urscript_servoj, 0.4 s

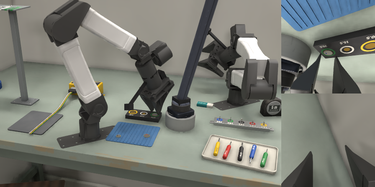R joints -29 -80 161 48 55 115, 256 -261 981, 83 19 -52, 49 -68 54, 75. L joints 87 -19 144 27 95 9, 83 52 871, 12 -47 -87, 97 24 0, 31. Camera -830 567 1368, 83 -41 -38, -45 -89 0
servoj([-0.5114, -1.3958, 2.8117, 0.8430, 0.9614, 2.0127]) # right
rq_move(0) # right
servoj([1.5129, -0.3386, 2.5077, 0.4685, 1.6617, 0.1607]) # left
rq_move(149) # left

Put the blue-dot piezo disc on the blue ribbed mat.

servoj([1.5129, -0.3307, 2.5117, 0.4687, 1.6617, 0.1607]) # left
